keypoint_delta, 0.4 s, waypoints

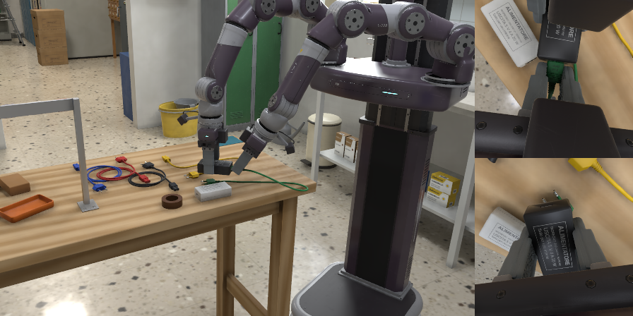R -64 532 1279, 2 100 -1, 22 0 98, 45. L 13 526 1262, -51 85 12, 23 0 97, 19. Base. Camera 595, 1 37 93, 100 -2 0

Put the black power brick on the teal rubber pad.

R499499500503500509499501490 L500500499505500519496500482 B500500500
